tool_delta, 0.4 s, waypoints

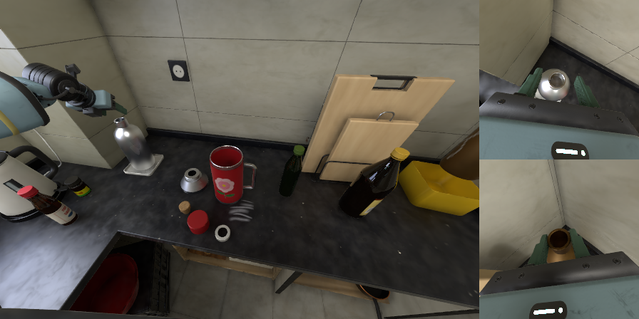R 762 170 385, 61 55 58, 69 -1 -72, 41. L -473 278 559, -8 71 70, 99 0 12, 63. Base. Head 3 43. Camera 570, 0 68 73, 100 0 0

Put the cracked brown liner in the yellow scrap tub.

R495507535494500504490 L500500500 E499500
